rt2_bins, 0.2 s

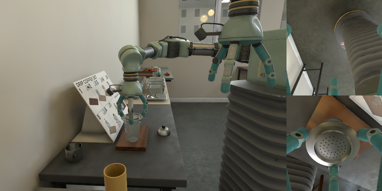R 615 -140 121, 1 0 -100, -17 -99 0, 86, tips 0 -54 147, 44 24 146, -44 24 147. L 385 158 306, 0 0 -100, 18 -98 0, 142, tips 0 82 147, 71 -41 147, -71 -41 147. Base. Camera 684 547 386, -16 -95 -25, -98 17 -2

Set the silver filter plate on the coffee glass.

0 128 127 128 128 128 128 127 128 128 128 127 129 128 128 128 128 128 128 128 128 128 128 0 128 128 128 128 128 128 128 128 128 128 128 128
